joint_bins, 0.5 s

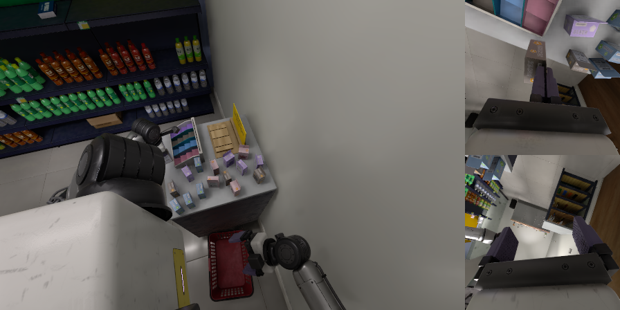R joints 58 12 -101 105 102 -68 64, 210 72 241, -71 19 -68, 18 -88 -44, 94. L joints -49 6 61 119 44 -92 -33, -17 547 182, 0 0 -100, 22 -97 0, 1. Torso joints 621. Base. Head 74 60. Camera 178 64 894, 13 48 -87, 96 -27 0

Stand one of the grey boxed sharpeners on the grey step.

128 128 128 128 128 128 128 255 150 144 148 111 127 105 188 2 128 128 128 128 128 128
